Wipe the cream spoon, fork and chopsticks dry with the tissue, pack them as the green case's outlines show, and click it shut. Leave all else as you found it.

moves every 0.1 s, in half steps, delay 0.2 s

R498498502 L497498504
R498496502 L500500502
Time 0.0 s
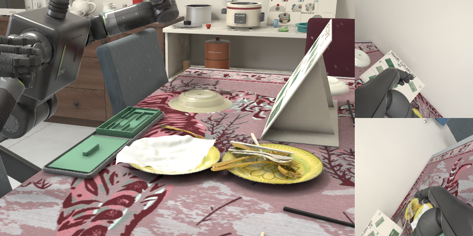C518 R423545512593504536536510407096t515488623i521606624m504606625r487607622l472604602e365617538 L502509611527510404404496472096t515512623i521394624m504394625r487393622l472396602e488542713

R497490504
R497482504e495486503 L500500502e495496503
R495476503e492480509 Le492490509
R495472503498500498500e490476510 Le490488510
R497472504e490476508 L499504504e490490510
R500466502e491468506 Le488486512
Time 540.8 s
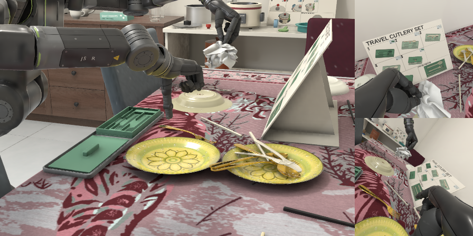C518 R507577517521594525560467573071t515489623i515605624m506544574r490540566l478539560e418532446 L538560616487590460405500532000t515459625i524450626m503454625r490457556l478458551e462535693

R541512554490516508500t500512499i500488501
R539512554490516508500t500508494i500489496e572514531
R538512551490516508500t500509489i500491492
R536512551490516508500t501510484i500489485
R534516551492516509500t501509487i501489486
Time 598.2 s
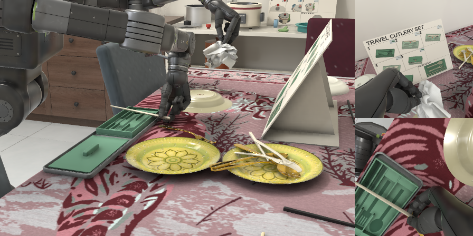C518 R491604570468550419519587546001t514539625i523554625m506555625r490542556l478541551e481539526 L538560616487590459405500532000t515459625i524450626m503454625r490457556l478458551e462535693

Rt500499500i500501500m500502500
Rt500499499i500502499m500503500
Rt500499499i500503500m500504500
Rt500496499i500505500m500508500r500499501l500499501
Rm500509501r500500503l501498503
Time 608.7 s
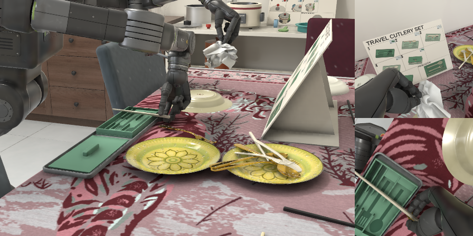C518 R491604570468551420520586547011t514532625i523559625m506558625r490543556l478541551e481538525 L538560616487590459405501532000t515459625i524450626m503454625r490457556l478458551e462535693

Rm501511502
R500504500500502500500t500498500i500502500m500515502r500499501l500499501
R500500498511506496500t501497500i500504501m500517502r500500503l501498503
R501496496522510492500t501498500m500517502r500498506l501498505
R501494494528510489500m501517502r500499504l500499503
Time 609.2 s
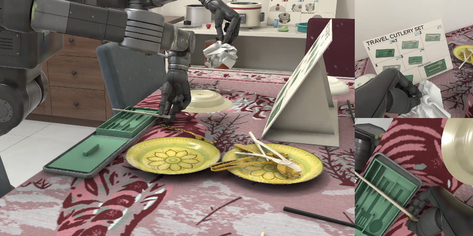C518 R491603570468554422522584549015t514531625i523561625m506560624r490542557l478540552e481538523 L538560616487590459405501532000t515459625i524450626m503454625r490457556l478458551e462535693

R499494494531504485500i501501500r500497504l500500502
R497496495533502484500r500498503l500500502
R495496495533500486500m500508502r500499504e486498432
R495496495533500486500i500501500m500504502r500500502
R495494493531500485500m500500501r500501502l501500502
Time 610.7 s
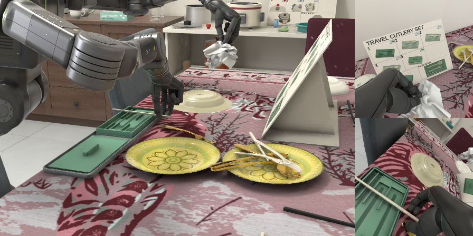C518 R491603569500600495543504590019t515530625i524564626m507564625r490540566l479539559e460546474 L538560616487590459405501532000t515459625i524450626m503454625r490457556l478458551e462535693

hold
hold
hold
hold
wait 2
R498498500
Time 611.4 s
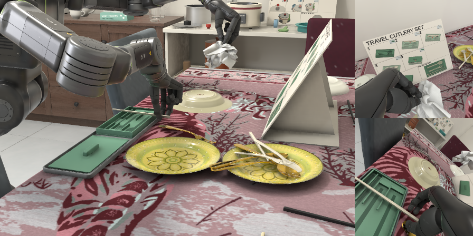C518 R491603569501600499543501590019t515530625i524564626m507564625r490540566l479539559e459547473 L538560616487590459405500532000t515459625i524450626m503454625r490457556l478458551e462535693

hold
hold
hold
R496498501
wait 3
Rt500505500i500495500m500495500
Ri500494500
Rt500505500i500494500m500495500
Rt500505500i500494500m500495500
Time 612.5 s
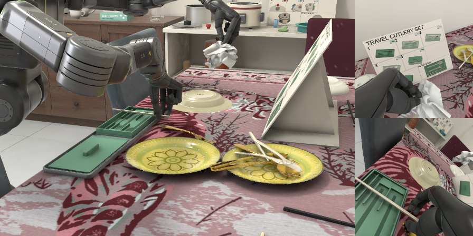C518 R490603570501600499543501590012t515533625i524560626m507560625r490540566l479539559e459547473 L538560616487590459405500532000t515459625i524450626m503454625r490457556l478458551e462535693

Rt500505500i500494500m500495500
Rt500505500i500494500m500494500
Rt500503499i499498499m500499499
Rt501509497i499496498m499496498r500500499l500500499
Rt502516494i498494497m499494496r500500497l501500497
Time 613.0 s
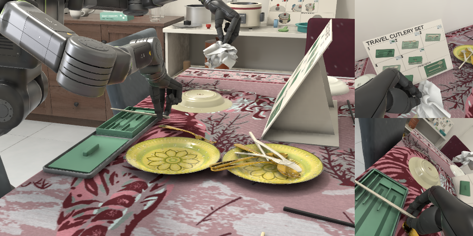C518 R490603570501600499543501590003t514536625i524554626m507555626r490540566l479539559e459547473 L538560616487590459405500532000t515459625i524450626m503454625r490457556l478458551e462535693

Rt503519493i498491497m499492496
Rr500500497
Ri498490496m499491496r500500497l501501498
Rl501500498
Rt502517493r500500497l500500498
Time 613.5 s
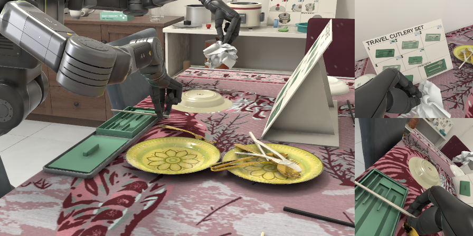C518 R490603570501600499543501590001t515538624i524554626m506555625r490540562l479539556e459547473 L538560616487590459405500532000t515459625i524450626m503454625r490457556l478458551e462535693

Rt502518493r500500497l500500498
hold
R498492500r500501497l500501498
R500482500
R505474497
R511472494
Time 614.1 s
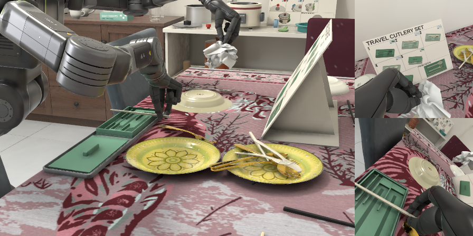C518 R490602570501600499543501590001t514538624i524554625m506555625r490541558l479540553e459546473 L538560616487590459405500532000t515459625i524450626m503454625r490457556l478458551e462535693

R520470491r499501499l500501499
R528466489e509474497
R537470486500508498500e508476499
R548476484500518498500r500502499
R554484481498528500500
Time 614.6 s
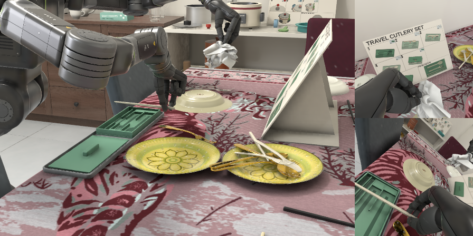C518 R495594568501600499544500590001t514538624i524554625m506555625r490542557l478541551e460541472 L538560616486590459405500532000t515459625i524450626m503454625r490457556l478458551e462535693

R561492478498534500500
R563494479498538498500
R563496479498538498500
R561496478498536498500
R561498478498536498500
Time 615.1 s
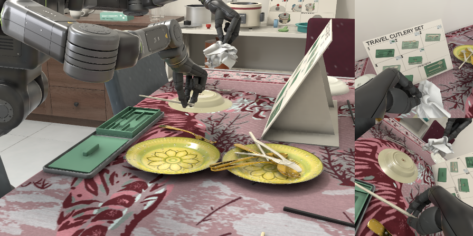C518 R511592563501600498567501574001t514538624i524554625m506555625r490543556l478542551e462540474 L538560616487590459405500532000t515459625i524450626m503454625r490457556l478458551e462535693

R561500478498538498500
R558506480498536498500e515502521
R550514483498526498500e513502519
R543520485500514498500
R537530486
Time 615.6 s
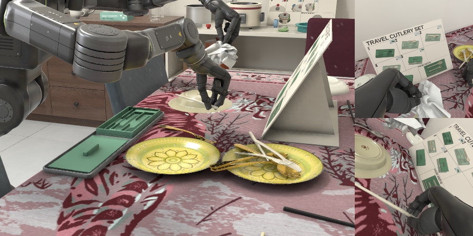C518 R527593557501600496587501549001t514538624i524554625m506555625r490543556l478542551e466541479 L538560616487590459405501532000t515459625i524450626m503454625r490457556l478458551e462535693

R533534488
R520526491
hold
hold
hold
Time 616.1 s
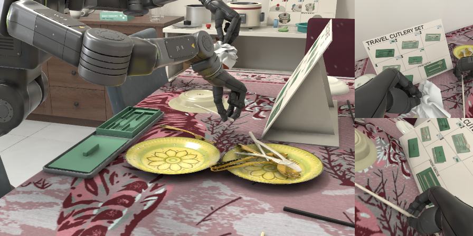C518 R536600554501600496589501546001t514538624i524554625m506555625r490543556l478542551e467544481 L538560616487590459405500532000t515459625i524450626m503454625r490457556l478458551e462535693

hold
hold
R500512502498506498500
R499524504496510497500
R497526506496510497500
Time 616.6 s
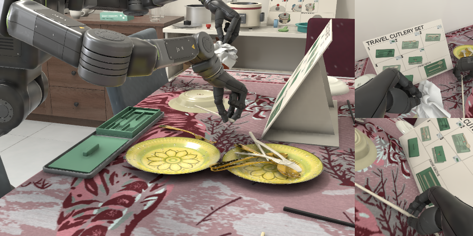C518 R536601554502600496590500544001t514538624i524554625m506555625r490543556l478542551e467545482 L538560616487590459405500532000t515459625i524450626m503454625r490457556l478458551e462535693

R497520504
R498516500498504500500
R498512498
R498506500
hold
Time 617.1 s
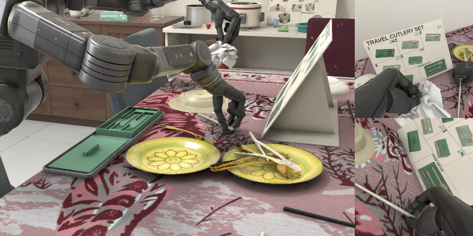C518 R536607555503600493592500539001t514538624i524554625m506555625r490543556l478542551e467548484 L538560616487590459405500532000t515459625i524450626m503454625r490457556l478458551e462535693

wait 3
Rt502509497i499496498m500495498
Rt501500500i500501500m500499500
Rt500499500m500501500
Rt500499500i500502500m500502500
Rt500498500i500502500m500503500
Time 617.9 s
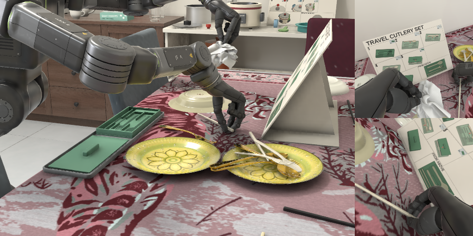C518 R536607555503600493592500539003t514537625i524554625m506555626r490543556l478542551e467548484 L538560616487590459405500532000t515459625i524450626m503454625r490457556l478458551e462535693

Rt500497500i500504500m500503500
Rt501492499i501510500m500506499r500498503l500500502
Rt501492500i500511501r500497504l500499503
Rt501492500i500510500r500498507l501497504
Rt500498500i499508500r500499505l501498505
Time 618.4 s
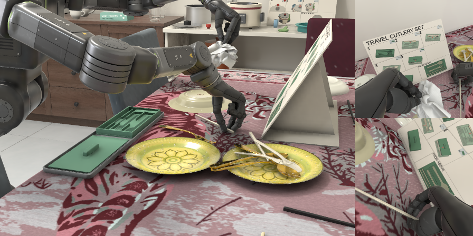C518 R536607555503600493592500539013t514532624i524559625m506561625r490542557l478541552e467548484 L538560616487590459405500532000t515459625i524450626m503454625r490457556l478458551e462535693

Rt500501500i499506500l500500503
Rt500503500i500504501r500500504l500500504
Rt501509498i500497500m500497499r500500502l500500502
Rt501515496i500493499m500494498r500501498l501500499
Rt502516495i499491498m500493497r500500497
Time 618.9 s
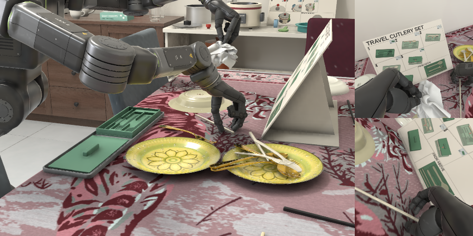C518 R535607555503600493592500539021t515529624i523568625m506563625r490540565l478539558e467548484 L538560616487590459405500532000t515459625i524450626m503454625r490457556l478458551e462535693

R498496500r500500497
R498484500t500502500i500498500m500499500r500500497l501501498
R498470498t499493503i501503502m500502502l501501498
R498456498t498485505i501504502m500507503r500500502l500499503
R498446500e505470493
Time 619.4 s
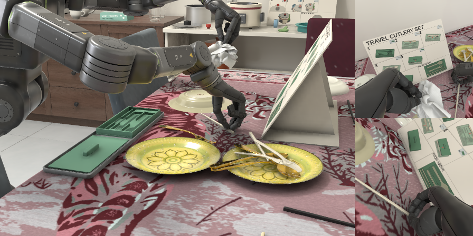C518 R536605555503600493592500539000t516544620i523560624m506557623r490541561l479540556e467547483 L538560616487590459405500532000t515459625i524450626m503454625r490457556l478458551e462535693

R495436495l500499504e504464489
R490430486502498498500r500500502e496464479
R473438467507488495500r500500502
R457450444510478490500
R444466427512474488500
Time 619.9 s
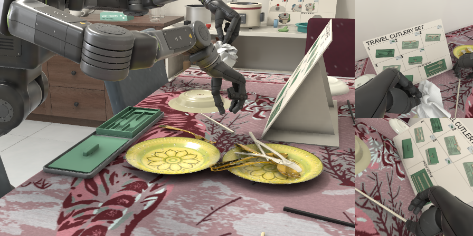C518 R534590553504600495591499541018t515530625i523563625m506564625r490541564l479539559e465539477 L538560616487590459405501532000t515459625i524450626m503454625r490457556l478458551e462535693

R441472422514474488500r500500501
R439476420516472489500
R441476422517472487500
R441476420515472486500
R441478422514472488500
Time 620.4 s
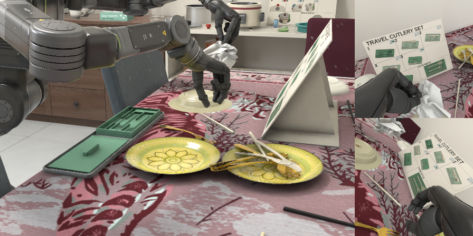C518 R520582535515599509578483560018t515530625i523563625m506564625r490540566l479539559e440535455 L538560616487590459405500532000t515459625i524450626m503454625r490457556l478458551e462535693

R443478423514474488500
R446478427514476488500
R466484451510484492500
R487492481505492497500
hold
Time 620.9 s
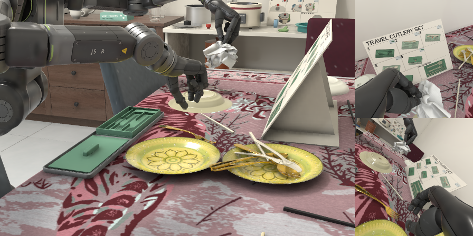C518 R506577516522594524560467572018t515530625i523563625m506564625r490540566l479539559e416529445 L538560616487590459405500532000t515459625i524450626m503454625r490457556l478458551e462535693

hold
hold
hold
hold
hold
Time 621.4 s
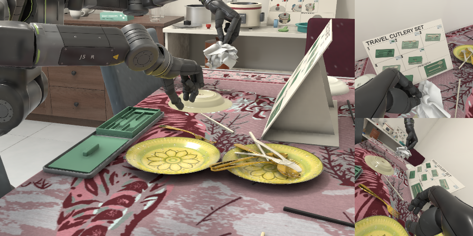C518 R506576515522594526559466573018t515530625i523563625m506564625r490540566l479539559e416529445 L538560616486590460405500532000t515459625i524450626m503454625r490457556l478458551e462535693

R498496502
hold
hold
R498498502
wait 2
Le499478506
Le499464508
L498496502500500500500e499462508
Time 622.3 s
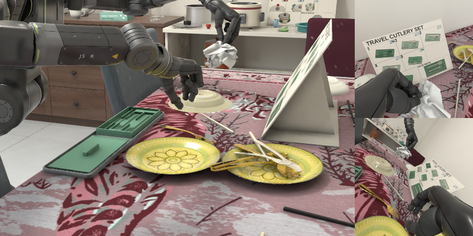C518 R505576515522594526559466573018t515530625i523563625m506564625r490540566l479539559e416529445 L538560616486590460405500533000t515459625i524450626m503454625r490457556l478458551e462533693

Le499464506
hold
hold
hold
hold
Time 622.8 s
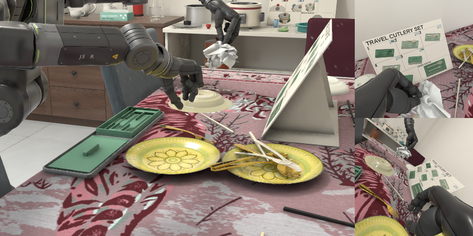C518 R505576515522594526559466573018t515530625i523563625m506564625r490540566l479539559e416529445 L538560616486591460405500533000t515459625i524450626m503454625r490457556l478458551e462526695

hold
L497514461508488499500
L494532420516476499500e541482454
L492540395520472500500
L492538397520470500500
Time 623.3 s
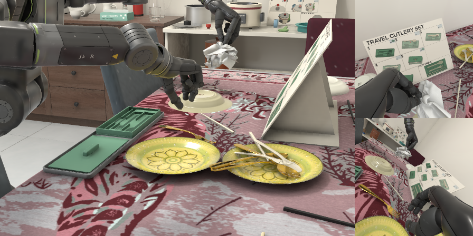C518 R505576515522594526559466573018t515530625i523563625m506564625r490540566l479539559e416529445 L538562611488592462404499527000t515459625i524450626m503454625r490457556l478458551e466525690

L492540399520470500500
L492538399521470498500
L493538401523470498500e554496378
L493540401522470500500e547496364
L493538401520470500500e533502360
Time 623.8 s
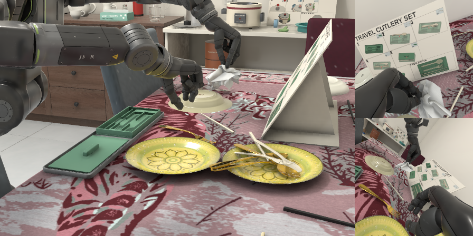C518 R506576515522594526559466573018t515530625i523563625m506564625r490540566l479539559e416529445 L536573585496598478400497501000t515459625i525450626m503454625r490457556l478458551e481524664

L491538403520472500500e520510351
L493540415520472500500e505516359
L494540430518474499500e492530373
L496546453511484498500e487552414
L495554471e486566453
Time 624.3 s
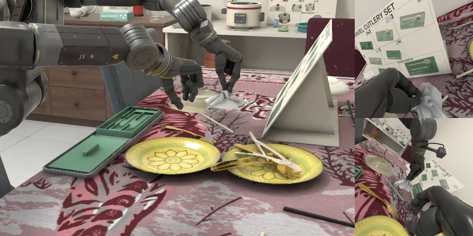C518 R505576515522594526559466573018t515530625i523563625m506564625r490540566l479539559e416529445 L535584561499600497403499474000t515459625i525449626m503454625r490457556l478458551e485527628

L498558489
L498556498
L498548502
L498540502e491532494
L500528502e491530494
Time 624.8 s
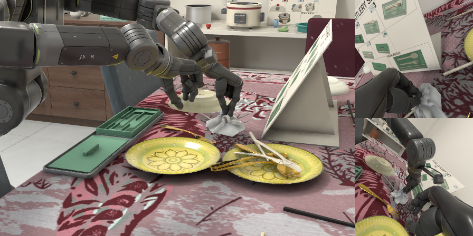C518 R506576515522594526559466573018t515530625i523563625m506564625r490540566l479539559e416529445 L535599555500600500405500470000t515459625i525449626m503454625r490457556l478458551e482540622

L497522504e492526497
L494512511e499516508
L490504521
L487500526
L485500530
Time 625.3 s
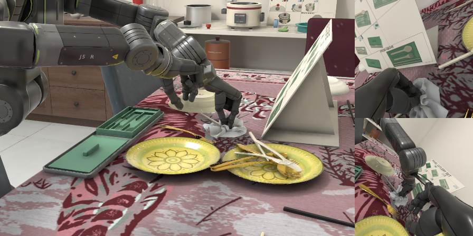C518 R505576515522594526559466573018t515530625i523563625m506564625r490540566l479539559e416529445 L535605556500600500405500470000t515459625i525449626m503454625r490457556l478458551e481545623

L485500530
L486500530
L486500530
L485500530
L485500530
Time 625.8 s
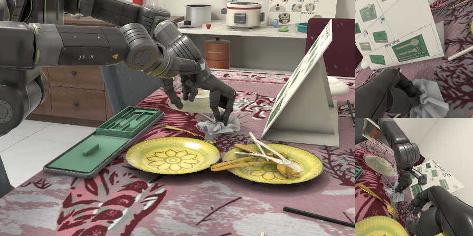C518 R505576515522594526559466573018t515530625i523563625m506564625r490540566l479539559e416529445 L531605564501600500405500470000t515459625i525449626m503454625r490457556l478458551e482546632

L486500530
L486500530
L486500530
L486500530
L486500530e499494526
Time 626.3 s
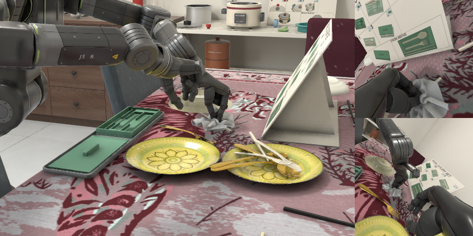C518 R505576515522594526559466573018t515530625i523563625m506564625r490540566l479539559e416529445 L528606571501600500405500470000t515459625i525449626m503454625r490457556l478458551e482547641

L486500530
L486500530
L486500530
L485500530
L485500530
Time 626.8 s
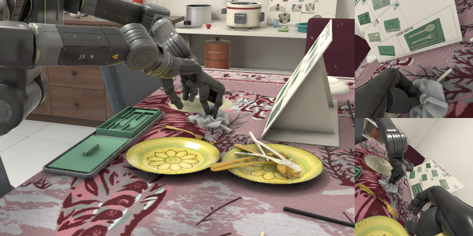C518 R505576515522594526559466573018t515530625i523563625m506564625r490540566l479539559e416529445 L525606578501600499405500470000t515459625i525449626m503454625r490457556l478458551e481546648

L486502530
L487502528
L486502530
L486502530
L487502528
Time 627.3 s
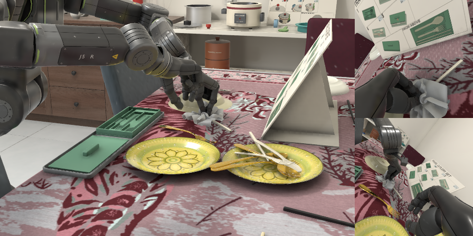C518 R505576515522594526559466573018t515530625i523563625m506564625r490540566l479539559e416529445 L521606585501600499405500470000t515459625i525449626m503454625r490457556l478458551e479547656

hold
L498500500
L505500485e507494481
L510500477
L507500483
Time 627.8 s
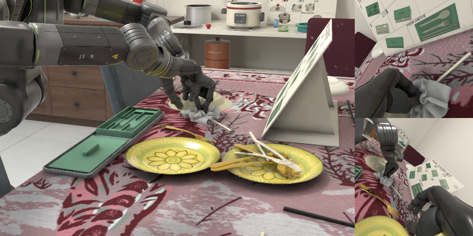C518 R505576515522594526559466573018t515530625i523563625m506564625r490540566l479539559e416529445 L520606589500600500405500470000t515459625i525449626m503454625r490457556l478458551e479547658

hold
hold
hold
hold
L498500498
